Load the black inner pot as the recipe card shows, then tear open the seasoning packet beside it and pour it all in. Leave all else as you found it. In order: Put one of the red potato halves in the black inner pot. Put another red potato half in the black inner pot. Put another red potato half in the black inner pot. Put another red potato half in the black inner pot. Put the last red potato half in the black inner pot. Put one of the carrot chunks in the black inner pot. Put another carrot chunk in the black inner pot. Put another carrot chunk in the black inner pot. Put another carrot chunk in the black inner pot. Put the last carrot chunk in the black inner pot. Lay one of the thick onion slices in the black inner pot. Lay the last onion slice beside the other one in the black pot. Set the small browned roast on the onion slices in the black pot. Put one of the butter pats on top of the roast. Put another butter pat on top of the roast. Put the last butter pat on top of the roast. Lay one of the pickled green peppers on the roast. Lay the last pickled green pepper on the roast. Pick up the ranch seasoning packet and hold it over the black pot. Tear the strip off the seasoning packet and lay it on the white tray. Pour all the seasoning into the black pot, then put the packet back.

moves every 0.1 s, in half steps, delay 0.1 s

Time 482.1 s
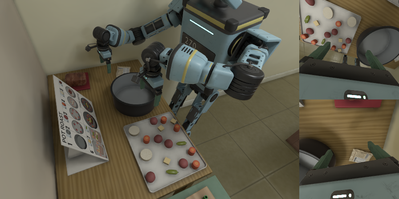C546 R447672485500600500450500586110e493644540 L512640393500600500449500586110e582585362

hold
B500502498
B499507491
B498513482
B498520473
B498526466
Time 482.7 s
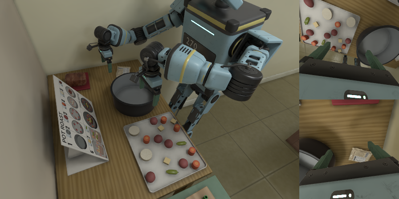C546 R449673487501600500453500588110e497644540 L510640394500600500452500588110e580585360

B497530460
B497533456
B497534453
B497534453
B497534455
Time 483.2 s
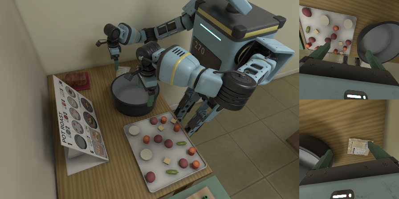C546 R461672496500600500467500595110e515644541 L506640394500600500467500594110e570585351

B497532458
B497527463
B498522469
B499516477
B499510486
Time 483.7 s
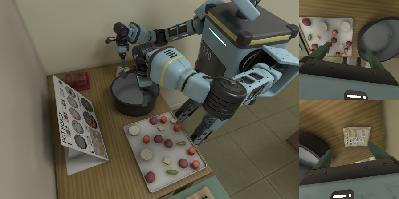C546 R472672502500600500481500598110e533644539 L503640395500600500480500598110e559585343

hold
hold
hold
hold
hold
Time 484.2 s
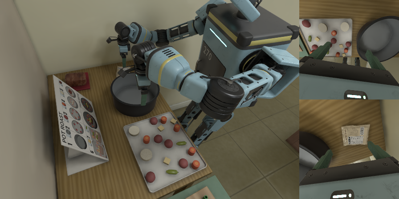C546 R473673503500600500482500598110e536644539 L502640395500600500482500598110e558585341

hold
hold
hold
L507516493500500496460
L518534484501500492460
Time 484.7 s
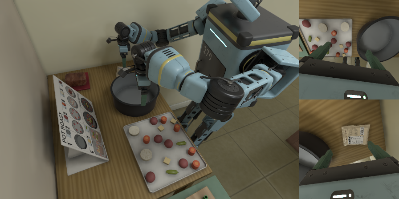C546 R473672503500600500482500598110e536644539 L502640395500600500482500598110e558585341

L531556474503500488460
L543574465504498483464
L550590458504498479500
L554598456504498477500e523546469
L556600456504498477500e523544473
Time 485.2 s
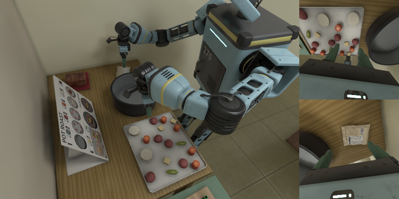C546 R473672503500600500482500598110e536644539 L513659386515599503481500598059e561594335

L554596456504498479500e524546477
L550588458504500479500e522544482
L542578463504500481500e517538488
L531558474503498488500
L518534484501498492500
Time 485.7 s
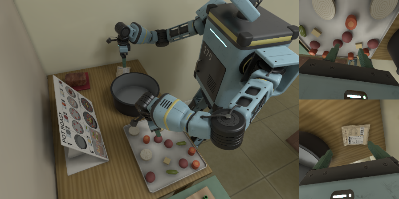C546 R473673503500600500482500598110e536644539 L526682376533594507480500598059e567606330

L511518493
L506508497
hold
hold
hold
L500512500
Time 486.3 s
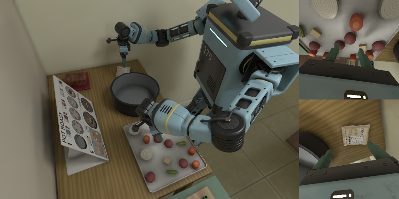C546 R473672503500600500482500598110e536644539 L528686374535593507479500598059e568609329

L500526500500502500497
L500542500
L500546500500500500497
L500542500
L500530500500500500497
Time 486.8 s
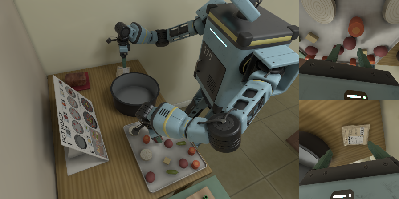C546 R473673503500600500482500598110e536644539 L528694374535593507480500598053e567613331

L500516500
L500506500500500502497
L500500500
L500498500500500500497
hold
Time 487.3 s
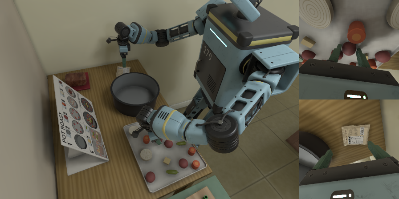C546 R473672503500600500482500598110e536644539 L528698374535594507480500598047e567615331

L500500502500500500497
L500496502
L500480500
L500458500500498500500
L498428504500492500500e504460485
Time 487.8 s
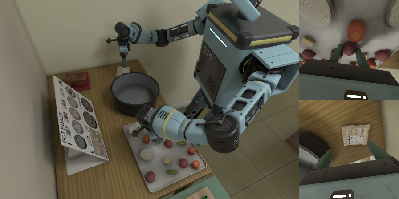C546 R473673503500600500482500598110e536644539 L528696374535593507480500598044e567614331

L495406513500486500500e504450485
L490398535500478500500e496454496
L483400562500472498500e483460512
L474422591500468498500e465472532
L468446610500468500500e453482549
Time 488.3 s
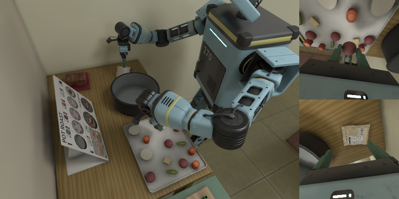C546 R473672503500600500482500598110e536644539 L526672382533594513465500593044e567603329

L464470618500470500500e446492562
L465484622500470500500e445498570
L463496625502472500500e446504576
L463500625502472500500e449504584
L463500625500472500500
